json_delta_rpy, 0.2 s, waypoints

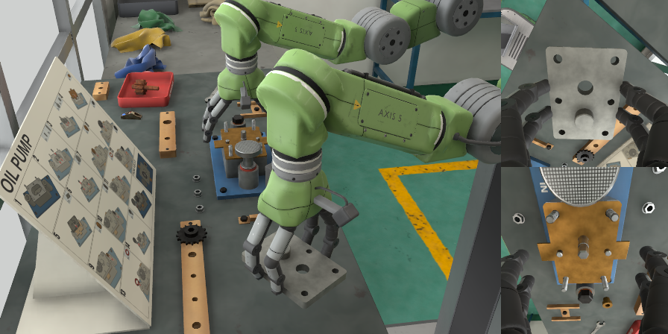R 491 -122 83, 0 -18 -98, 100 1 0, 126, tips 18 -74 146, 18 74 147, -18 74 146, -18 -74 146. L 467 308 108, 0 0 -100, 82 57 0, 78, tips 19 47 147, 18 -46 147, -18 -46 147, -18 47 147. Base. Camera 584 834 606, -10 -84 -54, -99 12 -2

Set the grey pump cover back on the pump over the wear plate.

{"right": {"position": {"x": 0.0, "y": -1.0, "z": 24.5}, "rotation": {"roll": 3.5, "pitch": 0.2, "yaw": 0.0}, "index": {"index_x": 0.0, "index_y": -0.4, "index_z": 0.0}, "middle": {"middle_x": 0.0, "middle_y": 0.5, "middle_z": -0.5}, "ring": {"ring_x": 0.0, "ring_y": -0.4, "ring_z": 0.4}}, "left": {"position": {"x": -0.3, "y": -0.3, "z": 1.2}, "grip": 0.50, "thumb": {"thumb_x": 0.0, "thumb_y": -24.9, "thumb_z": -3.0}, "index": {"index_x": 0.0, "index_y": 37.0, "index_z": -7.9}, "middle": {"middle_x": 0.0, "middle_y": 42.0, "middle_z": -10.0}, "ring": {"ring_x": 0.0, "ring_y": -44.9, "ring_z": -10.0}}, "base": {"forward": 0.1, "left": 0.1, "turn_left": 0.0}}
